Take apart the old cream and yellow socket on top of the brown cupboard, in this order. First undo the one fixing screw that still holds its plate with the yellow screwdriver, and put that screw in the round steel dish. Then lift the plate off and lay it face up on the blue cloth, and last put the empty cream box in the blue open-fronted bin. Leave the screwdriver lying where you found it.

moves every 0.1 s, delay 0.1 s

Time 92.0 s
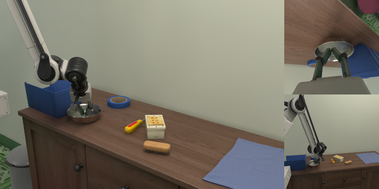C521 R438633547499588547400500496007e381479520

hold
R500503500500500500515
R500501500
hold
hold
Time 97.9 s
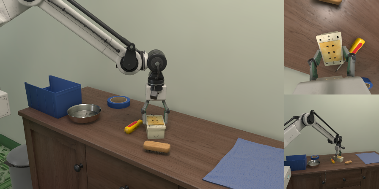C521 R512632524500600500400500495070e405507524

R500480500
R500474500
R500471500
R500473500
R500479500
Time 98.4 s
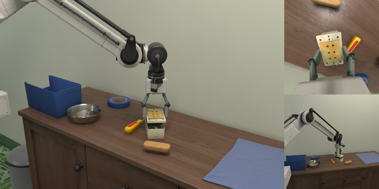C521 R512623524500600500400500495070e402502524

R500487500
hold
hold
hold
hold
B507501500
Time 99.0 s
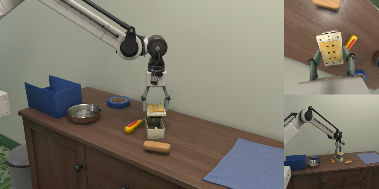C521 R512618524500600500400500495070e400500524

B519501500
B534500500
B546500500
B555500500
B561500500
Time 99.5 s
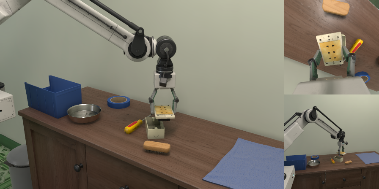C521 R522618517501600500400501495070e410500516

B564500500
B563501500
B559501500
B551500500
B540500500
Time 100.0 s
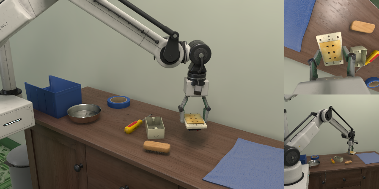C521 R548618498500600500400500495070e436500497

B527500500
B514500500
hold
hold
hold
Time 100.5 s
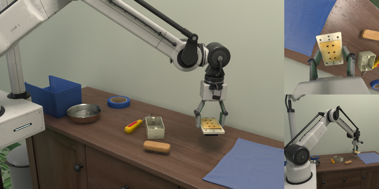C521 R558618490500600500400500495070e446500489

hold
hold
hold
R504500494
R509501487
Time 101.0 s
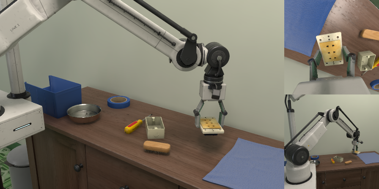C521 R558618490500600500400500495070e446500489

R517502475
R525503465
R531503455
R535504450
R537505448
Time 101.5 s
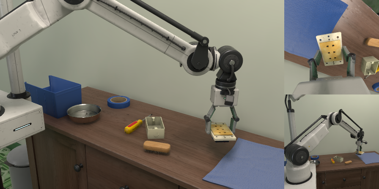C521 R566619477500600500400500495070e450506485

R536507449
R533513452
R528519459
R522524468
R517527477
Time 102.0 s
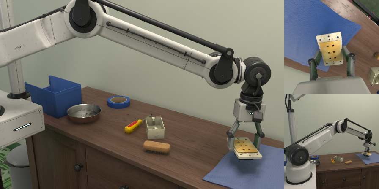C521 R580624458500600500400500495070e458525475

R511524485
R506520491
R502514496
R501509499
R500505500
